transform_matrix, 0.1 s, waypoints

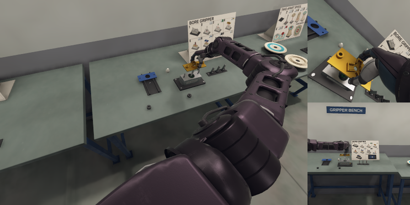R 432 -607 151, 2 4 -100, 96 -30 0, 56, tips 13 4 105, 20 72 105, 5 72 105, -9 35 47, -18 35 43. Base. Camera 107 -47 618, 45 -33 -83, -60 -80 0
matrix: 0.295 0.955 0.016 0.432 0.955 -0.295 0.038 -0.607 0.041 0.004 -0.999 0.151; gripper: 0.056; thumb: 0.013 0.004 0.105; index: 0.020 0.072 0.105; middle: 0.005 0.072 0.105; ring: -0.009 0.035 0.047; little: -0.018 0.035 0.043
base: 0.000 0.000 0.000

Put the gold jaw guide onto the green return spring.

matrix: 0.298 0.955 0.011 0.433 0.954 -0.298 0.040 -0.607 0.041 -0.002 -0.999 0.150; gripper: 0.041; thumb: 0.013 0.016 0.105; index: 0.020 0.067 0.105; middle: 0.005 0.067 0.105; ring: -0.008 0.035 0.048
base: -0.001 0.001 0.000
